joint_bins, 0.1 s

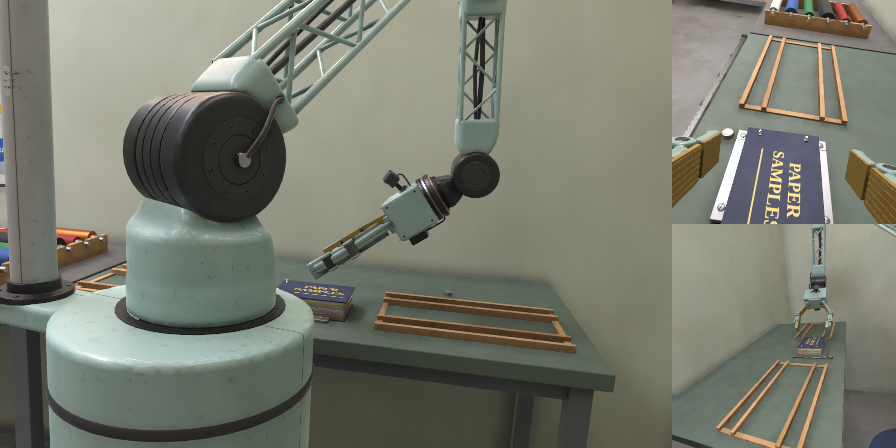R joints 26 44 131 -127 -58 5, 501 22 106, -12 81 -57, 99 15 0, 132. Torso joints 164. Base. Camera -511 -355 369, 93 33 -17, 34 -94 5

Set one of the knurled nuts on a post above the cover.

131 126 132 133 132 125 133 128 128 128 128
